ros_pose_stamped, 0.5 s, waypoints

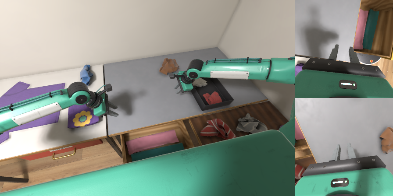R 574 -298 906, 23 17 -96, 97 3 24, 23. L 483 77 937, 3 -48 -88, -100 -3 -1, 35. Base. Head -12 54. Camera 127 -16 1507, 57 -12 -81, -21 -98 0
right_pose: {position: {x: 0.5742, y: -0.2976, z: 0.9057}, orientation: {x: 0.683, y: 0.716, z: 0.142, w: 0.027}}
right_gripper: {position: 0.0232}
left_pose: {position: {x: 0.4831, y: 0.0772, z: 0.9367}, orientation: {x: 0.694, y: -0.676, z: 0.183, w: 0.169}}
left_gripper: {position: 0.0353}
base: {forward: 0.0000, left: 0.0000, turn_left: 0.000}
head: {pan: -0.211, tilt: 0.942}

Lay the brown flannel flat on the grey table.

right_pose: {position: {x: 0.7176, y: -0.3209, z: 0.8922}, orientation: {x: 0.652, y: 0.713, z: 0.254, w: 0.044}}
left_pose: {position: {x: 0.5460, y: 0.0934, z: 0.9575}, orientation: {x: 0.655, y: -0.636, z: 0.293, w: 0.283}}
left_gripper: {position: 0.0452}
